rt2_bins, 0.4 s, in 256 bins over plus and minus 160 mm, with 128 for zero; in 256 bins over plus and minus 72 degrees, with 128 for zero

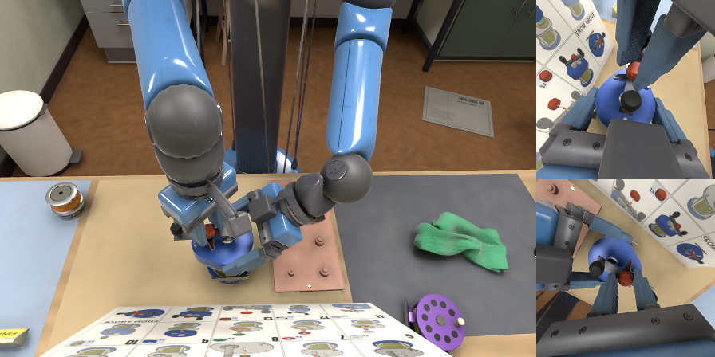R 545 -5 132, 0 0 -100, 83 -56 -1, 27. L 538 26 79, 24 -75 -62, -95 -30 0, 86. Base. Camera 797 95 600, -61 -3 -79, -10 99 4

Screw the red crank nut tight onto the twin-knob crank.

0 128 128 128 128 128 144 159 128 128 128 128 128 128 44 128 128 128
